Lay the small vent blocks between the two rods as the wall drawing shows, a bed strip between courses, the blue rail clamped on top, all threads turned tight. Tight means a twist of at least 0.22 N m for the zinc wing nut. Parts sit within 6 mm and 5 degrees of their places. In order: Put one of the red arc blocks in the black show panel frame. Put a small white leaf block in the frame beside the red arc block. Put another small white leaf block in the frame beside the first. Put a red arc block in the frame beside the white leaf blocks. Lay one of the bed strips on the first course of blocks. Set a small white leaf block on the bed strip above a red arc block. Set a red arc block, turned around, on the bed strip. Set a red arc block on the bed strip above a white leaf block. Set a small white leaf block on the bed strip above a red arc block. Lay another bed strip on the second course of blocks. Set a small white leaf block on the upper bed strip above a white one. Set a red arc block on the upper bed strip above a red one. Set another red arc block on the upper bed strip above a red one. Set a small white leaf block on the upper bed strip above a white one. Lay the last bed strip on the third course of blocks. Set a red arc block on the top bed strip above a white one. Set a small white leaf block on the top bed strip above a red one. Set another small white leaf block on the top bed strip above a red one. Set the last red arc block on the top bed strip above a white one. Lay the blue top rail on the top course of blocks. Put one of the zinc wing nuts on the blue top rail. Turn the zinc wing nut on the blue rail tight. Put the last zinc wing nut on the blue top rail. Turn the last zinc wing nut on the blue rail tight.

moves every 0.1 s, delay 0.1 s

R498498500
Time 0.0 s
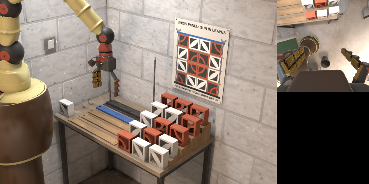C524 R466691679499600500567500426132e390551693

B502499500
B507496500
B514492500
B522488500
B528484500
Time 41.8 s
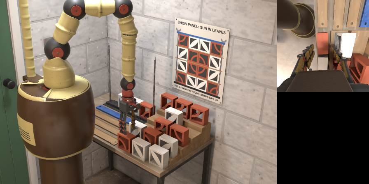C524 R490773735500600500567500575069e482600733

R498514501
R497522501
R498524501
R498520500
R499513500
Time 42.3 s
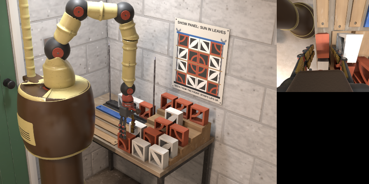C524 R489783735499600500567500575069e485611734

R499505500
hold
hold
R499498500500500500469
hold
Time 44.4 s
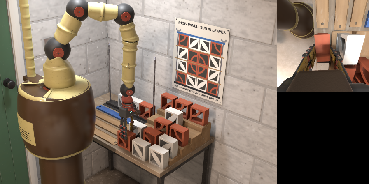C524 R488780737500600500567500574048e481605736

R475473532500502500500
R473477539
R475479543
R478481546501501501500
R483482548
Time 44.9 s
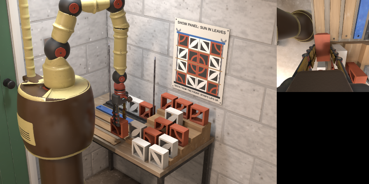C524 R476768755500600500569500573048e467594753

R489484545
R493486543
R496486543500501500500
R497486548
R498485552
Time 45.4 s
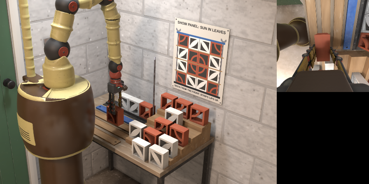C524 R471762779500600499570501572048e456589767

R498485553
R498485553
R498486552
R499486553
R499486553
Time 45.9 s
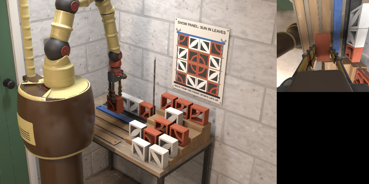C524 R470756807500600499570501572048e447589778

R499486553
R500486553
R500486553
R499486552
R499487552
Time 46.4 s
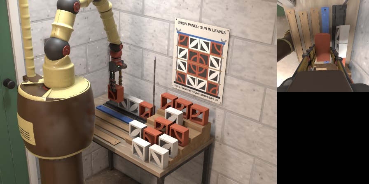C524 R470750835500600499570501572048e442592788

R499488552
R499491551
R499493550502499500500
R499498544
R499503535
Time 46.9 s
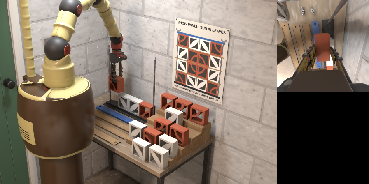C524 R470747863500600499569501572048e440601799

R499508523
R500510511
R500508502
Re505506511
R500497498
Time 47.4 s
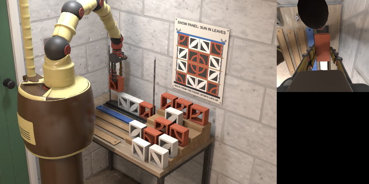C524 R470753872500600500569500572048e440608803

Re503503509
Re503504509
hold
hold
R497498501
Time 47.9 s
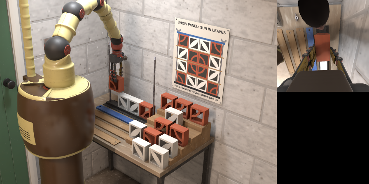C524 R470753872500600500569500572048e441607804

R494499503
R494502504
R495503504
R498505502
R499506499
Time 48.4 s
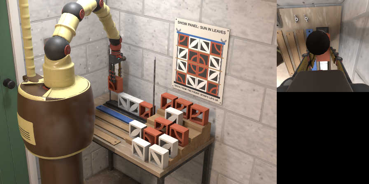C524 R467755875500600500569500572048e440610806

R500508498
R500509498
R500511498
R500512498
R500512499
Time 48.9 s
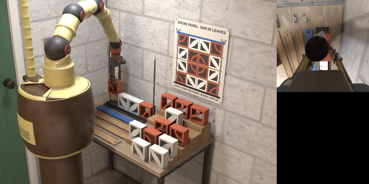C524 R467762875500600500569500572048e440616808

R500512499
R499513498
R500512498
R500512498
R500512499
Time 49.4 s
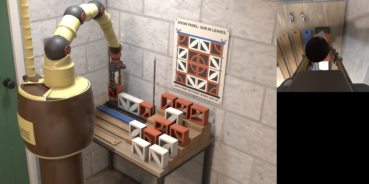C524 R467771875500600500569500572048e441622810

R500513499
R500512499
R500511498
R499510498
R499508498
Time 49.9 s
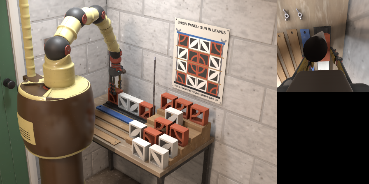C524 R467779875500600500569500572048e442629811

R500505499
hold
hold
hold
R500497499
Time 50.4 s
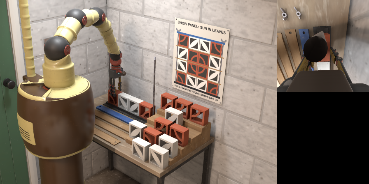C524 R467781875500600500569500572048e442631812

hold
hold
hold
R500498498500500500517
hold
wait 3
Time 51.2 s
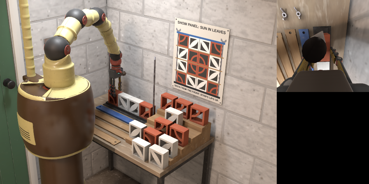C524 R467781875500600500569500572050e442631812

hold
hold
hold
R499496499
R499490498
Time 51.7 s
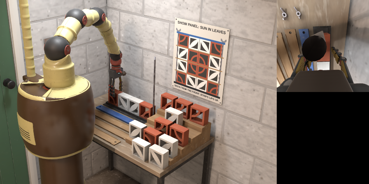C524 R467781875500600500569500572066e442631812

R499483498
R500477497
R498476492
R493479481
R488485469
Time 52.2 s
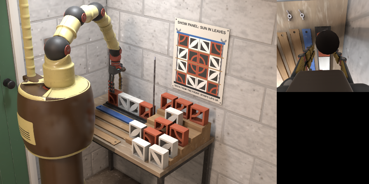C524 R466772871500600500569500572066e441620809

R484491457
R482496451
R481501448
R481503448
R480505448
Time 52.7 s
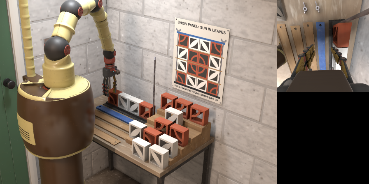C524 R456771847500600500569500572066e438608801

R480505448
R480506448
R481506448
R481507448
R481508448
